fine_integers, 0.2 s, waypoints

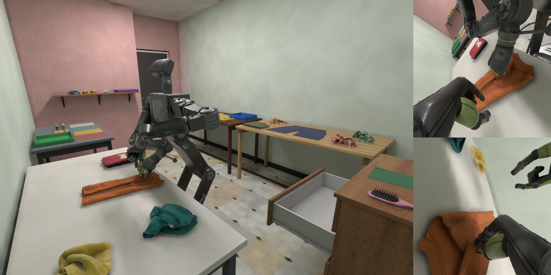R 280 145 824, 36 -36 -86, 86 48 16, 0, tips 15 39 124, 22 50 125, 5 49 125, -13 47 122, -28 49 109. L 353 278 955, 22 0 -98, 1 100 1, 13, tips 15 -27 124, 15 -67 125, 7 -43 74, -10 -40 66, -21 -39 59. Base. Camera 634 1254 1370, -57 -77 -27, -80 60 -2
28039,14479,82409,13747,22334,-1676,0,1534,3871,12449,2200,4959,12547,468,4901,12529,-1257,4720,12186,-2795,4881,10924,35315,27802,95518,189,29208,56,1346,1481,-2651,12421,1537,-6666,12541,668,-4328,7368,-971,-4046,6617,-2145,-3922,5921,0,0,0

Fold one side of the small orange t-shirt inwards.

27992,14640,82006,13756,22344,-1673,27,1734,5471,11649,2000,4559,12247,468,5101,12329,-1257,5520,12186,-2895,5681,11024,35327,27825,95500,180,29210,58,1318,1495,-2642,12420,1528,-6688,12541,660,-4323,7293,-973,-4065,6578,-2125,-3923,5924,-4,-10,2
